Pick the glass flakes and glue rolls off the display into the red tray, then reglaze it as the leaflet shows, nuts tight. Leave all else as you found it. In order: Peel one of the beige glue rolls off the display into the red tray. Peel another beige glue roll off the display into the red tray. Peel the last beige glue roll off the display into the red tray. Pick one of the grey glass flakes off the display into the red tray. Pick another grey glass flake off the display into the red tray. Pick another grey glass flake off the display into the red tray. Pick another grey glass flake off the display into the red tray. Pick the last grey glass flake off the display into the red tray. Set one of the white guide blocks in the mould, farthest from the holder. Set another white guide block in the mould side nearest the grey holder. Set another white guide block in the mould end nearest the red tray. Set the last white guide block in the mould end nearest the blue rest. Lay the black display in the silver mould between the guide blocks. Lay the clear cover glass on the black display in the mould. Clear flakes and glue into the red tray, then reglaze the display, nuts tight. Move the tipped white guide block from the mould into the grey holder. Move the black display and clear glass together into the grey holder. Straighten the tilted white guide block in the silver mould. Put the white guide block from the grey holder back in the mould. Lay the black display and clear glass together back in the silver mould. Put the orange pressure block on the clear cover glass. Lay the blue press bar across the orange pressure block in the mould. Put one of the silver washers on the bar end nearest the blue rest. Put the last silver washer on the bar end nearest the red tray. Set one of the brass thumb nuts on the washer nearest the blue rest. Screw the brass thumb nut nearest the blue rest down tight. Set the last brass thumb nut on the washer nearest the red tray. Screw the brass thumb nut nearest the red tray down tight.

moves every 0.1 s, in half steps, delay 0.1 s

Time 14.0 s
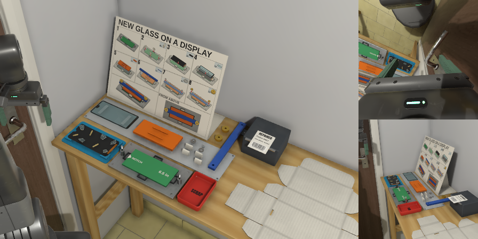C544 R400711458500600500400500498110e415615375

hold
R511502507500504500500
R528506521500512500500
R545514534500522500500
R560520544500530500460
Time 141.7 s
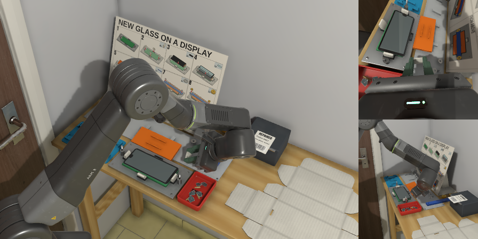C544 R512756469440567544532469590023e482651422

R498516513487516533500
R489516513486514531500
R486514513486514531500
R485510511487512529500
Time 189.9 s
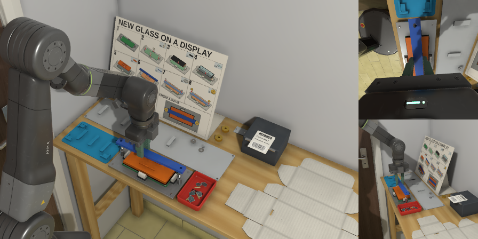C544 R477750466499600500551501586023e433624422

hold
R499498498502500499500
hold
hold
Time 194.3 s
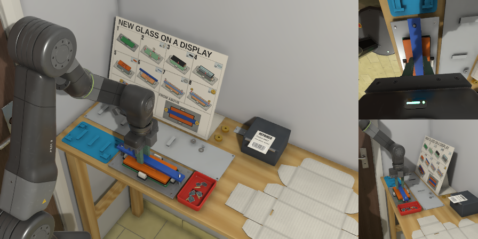C544 R477756466502600499552499585023e434626426

R500506500
hold
R499500498
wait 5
R498498497
R499496498
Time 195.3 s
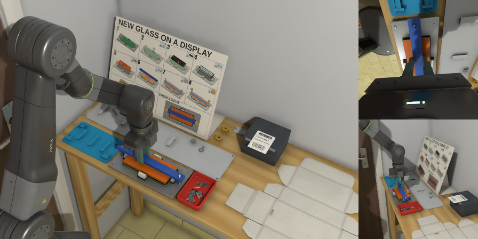C544 R477756466503600499552499585023e434626425

R497494499
hold
hold
hold
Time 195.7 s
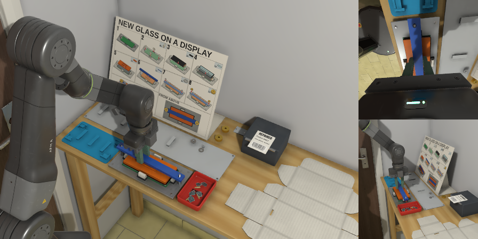C544 R477755466503600499552499585023e434625425

R500498500499500498500
R501500502496500493500
R500502500496500493500
R500504500498500497500
R499506498
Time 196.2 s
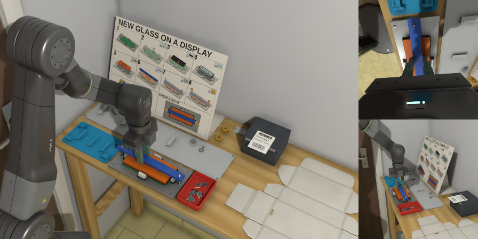C544 R477756466506600497552500585023e434626426

R499506498
hold
R500500500
hold
hold
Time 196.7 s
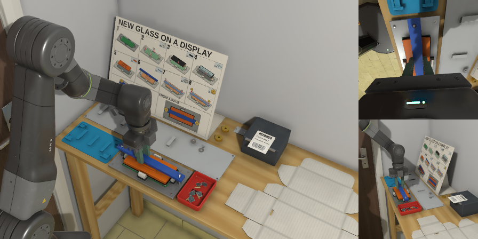C544 R477756466506600497552500585023e434626426

hold
hold
hold
R501496502
hold
R499494503
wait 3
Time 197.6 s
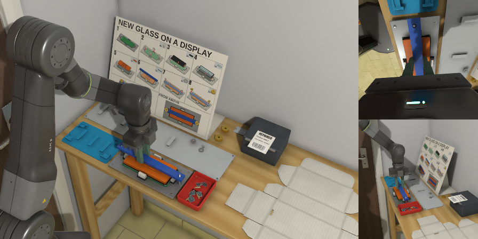C544 R477756466506600496552500585023e433626426

R501498502499500498500
R501500502499500494500
R501502502498500492500
R501502502
R501504502
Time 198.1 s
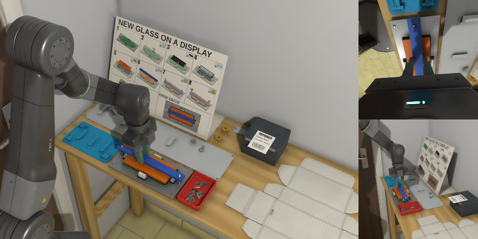C544 R477756466509599495552500585023e433626427

R500506500
hold
R500500500
R501500502
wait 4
R501498502
R501496502
hold
hold
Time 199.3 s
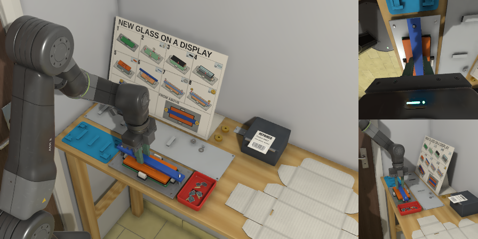C544 R477756466509599494552500585023e433626427

R501496502501500497500
R501500502499500494500
R499502503498500492500
R499504503
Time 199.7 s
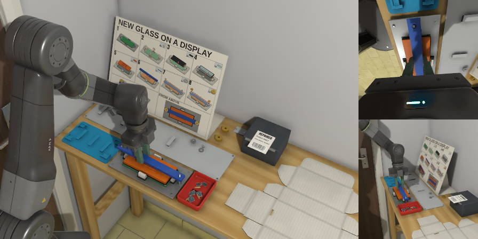C544 R477756466512599493552500585023e432626428

R500504500
hold
R500504500
R500504500499500498500
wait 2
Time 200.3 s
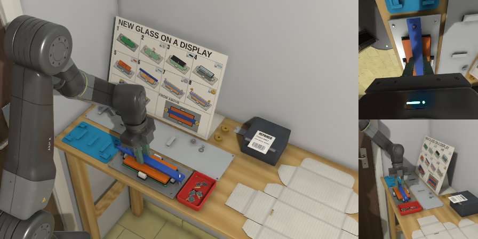C544 R477756466512599493552500585023e432626428

R500500500
R500494500
hold
hold
R500496500
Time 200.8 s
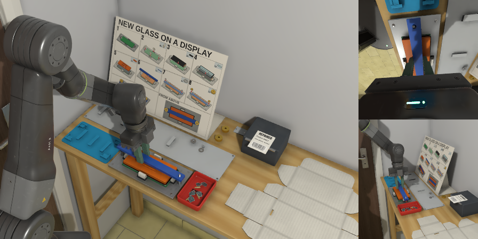C544 R477755466513599492552500585023e432626427

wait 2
R500500500498500497500
R500502500496500493500
R500504500
R500504500
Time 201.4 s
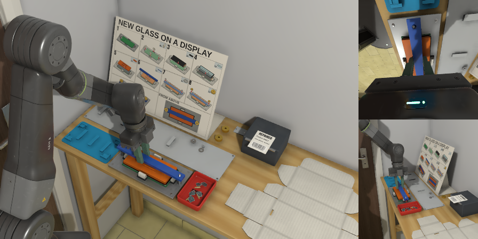C544 R477756466515598491552500585023e431626428

R500504500
R499504498
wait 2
R499500498
R499494498
hold
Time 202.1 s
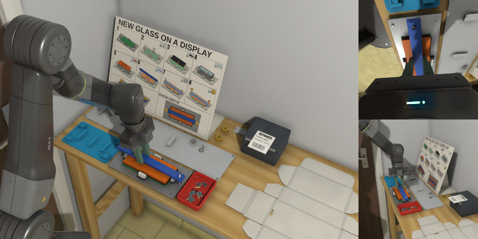C544 R478756466515598491552500585023e431626428

hold
hold
R499498498498500497500
R499502498499500494500
R497504499499500494500
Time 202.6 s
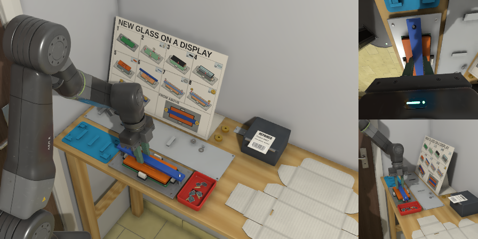C544 R478756466517598490552500585023e431626428

R499504498498500497500
R499504498
R499506498
hold
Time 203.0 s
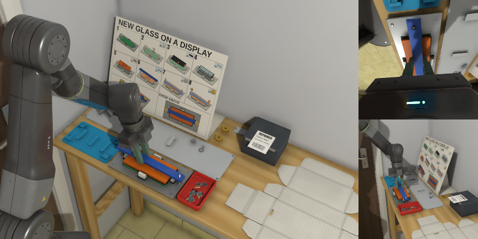C544 R477756466519598489552499585023e431626429

R500498500
hold
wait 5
R500494500
hold
